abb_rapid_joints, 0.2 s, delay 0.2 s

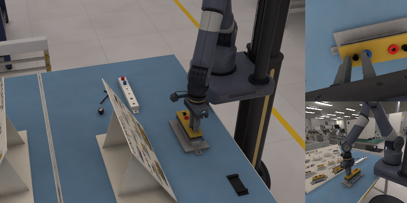R joints -54 41 101 -1 38 -130, 297 321 886, 1 0 -100, 9 -100 1, 22. Torso joints 543. Base. Camera 830 1494 1910, -24 -78 -58, -96 29 1
MoveAbsJ [-53.9,40.7,101.4,-1.0,37.7,-130.4], vmax, fine, tool0;
g_MoveTo 21.9;
Set_torso [542.8];
Set_base [0.0,0.0,0.0];

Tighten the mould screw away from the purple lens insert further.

MoveAbsJ [-53.8,40.8,101.3,-0.9,37.7,-130.5], vmax, fine, tool0;
g_MoveTo 0.0;
Set_base [-0.1,0.0,0.0];
